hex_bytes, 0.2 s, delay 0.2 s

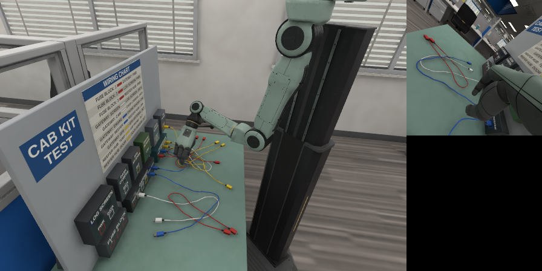R -69 687 870, -17 98 -6, -34 -11 -94, 16, tips 19 32 149, 20 81 150, 8 52 89, -13 48 79. Base. Camera 816, 2 53 85, 100 -4 0

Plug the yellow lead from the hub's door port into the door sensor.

8F089D83E8069768EEDD8800800800800800800800800800800800800800800800
